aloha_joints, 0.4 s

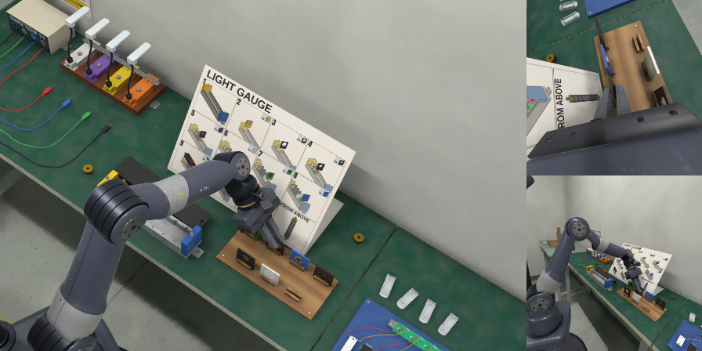R joints -12 33 77 -42 69 96, 584 -28 52, 24 -59 -77, -92 -38 0, 11. Torso joints 309. Base. Camera -32 -671 1536, 38 45 -81, 84 -54 9
[-0.216, 0.575, 1.338, -0.740, 1.196, 1.667, 0.10, 0.309, 0.000, 0.000, 0.000]

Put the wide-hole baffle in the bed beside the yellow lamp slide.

[-0.216, 0.576, 1.338, -0.740, 1.196, 1.667, 0.00, 0.309, 0.000, 0.000, 0.000]
